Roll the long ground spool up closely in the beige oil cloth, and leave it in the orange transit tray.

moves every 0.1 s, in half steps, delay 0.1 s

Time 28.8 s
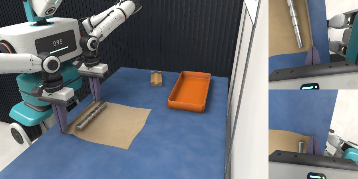C527 R426628420500600500408500538001e371542372 L449627475500600500408500539002e493531528

R532474483 L535474488
R540484481 L543484486
R543496479 L547496486
R544506476 L547506486e506508506
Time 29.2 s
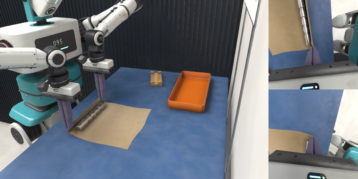C527 R434623417500600500408500538001e374540373 L457622472500600500408500539002e494530532

R540514478 L543516486e504508500
R535520481 L539520488
R528522485 L533524492
R522524487 L525524495
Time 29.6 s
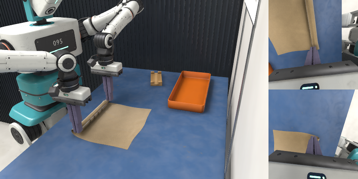C527 R443626413500600500408500538001e381542374 L466626468500600500408500539002e496534532

R514522489e517502506 L517522497
R508518493498500501511 L512518500502500499511
R508510493 L510512501
R507504491 L510506501
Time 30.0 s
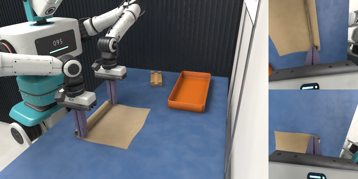C527 R446629412500600500408500538001e383542375 L469629467500600500408500538002e496536532

hold
R500500496 L504502502
R502486499 L502486499
R503470501 L501470497500500500497
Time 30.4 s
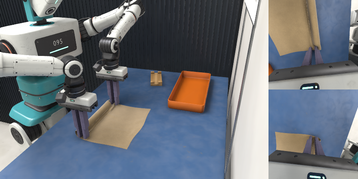C527 R447628411499600500408500538012e384542375 L470628467500600501408500539013e496536532

R503462510500500500497 L495462491
R499462522 L484464484
R482472544 L456472482e481476469
R465484558 L434482484e475472459
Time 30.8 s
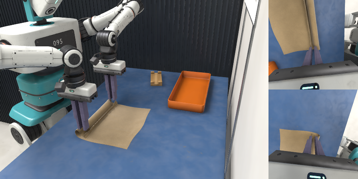C527 R447621414500600500408500538012e384539376 L468621464500600500408500538010e495533532

R466496553 L441494487e482486462
R478504537 L459504490
R491504520 L480506493
hold
